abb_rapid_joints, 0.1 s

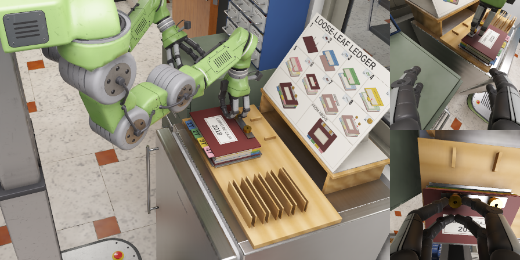R joints -29 16 63 17 40 -118 153, 539 60 82, -1 0 -100, 11 -99 0, 22, tips 18 -19 147, 18 20 146, -18 5 143, -18 -8 143. L joints 39 -5 43 74 108 -146 77, 489 301 120, 35 -63 -69, -81 -58 12, 126, tips 18 74 147, 18 -74 147, -18 -74 147, -18 74 147. Torso joints 764. Base. Camera -52 -977 1015, 31 69 -65, 93 -37 5
T_ROB_R: MoveAbsJ [-29.2,15.7,63.0,16.9,40.0,-118.1,153.0], vmax, fine, tool0;
T_ROB_R: g_MoveTo 22.5;
T_ROB_R: Set_thumb [17.8,-18.6,146.8];
T_ROB_R: Set_index [18.4,19.9,146.4];
T_ROB_R: Set_middle [-18.4,5.3,142.8];
T_ROB_R: Set_ring [-18.4,-8.4,143.2];
T_ROB_L: MoveAbsJ [39.2,-5.4,42.5,73.7,108.1,-145.6,76.6], vmax, fine, tool0;
T_ROB_L: g_MoveTo 126.1;
T_ROB_L: Set_thumb [18.4,74.0,146.6];
T_ROB_L: Set_index [18.4,-74.1,146.5];
T_ROB_L: Set_middle [-18.4,-74.1,146.5];
T_ROB_L: Set_ring [-18.4,74.1,146.5];
Set_torso [763.9];
Set_base [0.0,0.0,0.0];

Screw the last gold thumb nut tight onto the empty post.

T_ROB_R: MoveAbsJ [-28.3,14.9,62.4,20.6,41.9,-121.1,130.6], vmax, fine, tool0;
T_ROB_R: g_MoveTo 24.4;
T_ROB_R: Set_thumb [17.8,-20.1,146.8];
T_ROB_R: Set_index [18.4,21.2,146.3];
T_ROB_R: Set_middle [-18.4,7.3,142.7];
T_ROB_R: Set_ring [-18.4,-10.3,143.2];
T_ROB_L: MoveAbsJ [39.2,-6.1,43.9,73.0,108.1,-145.6,76.5], vmax, fine, tool0;
Set_torso [762.7];
Set_base [-0.2,0.0,0.0];
